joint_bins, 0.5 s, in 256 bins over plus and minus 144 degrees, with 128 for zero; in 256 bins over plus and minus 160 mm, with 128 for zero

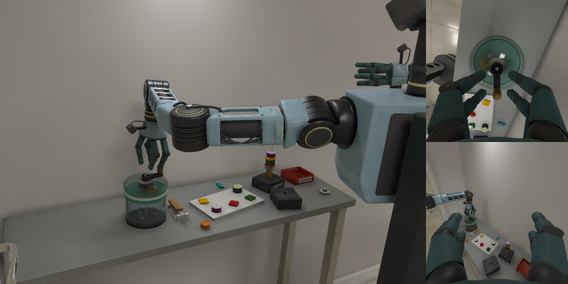R joints 35 42 -11 136 87 -54 86, 420 -48 477, 40 91 -7, 92 -40 2, 112, tips 19 -66 131, 19 66 131, -19 66 131, -19 -66 131. L joints 25 83 -19 78 -102 97 25, 396 604 191, -6 8 -100, 82 58 0, 36, tips 18 26 131, 19 -26 131, -19 -27 131, -19 26 131. Torso joints 778. Base. Camera -729 581 648, 94 -14 -33, -13 -99 5

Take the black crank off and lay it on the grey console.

128 128 128 128 128 128 128 255 128 128 128 128 128 128 128 128 128 128 128 128 126 127 127 127 127 124 129 82 128 128 128 128 128 128 128 128 128 128 128 128 128 128 128 128
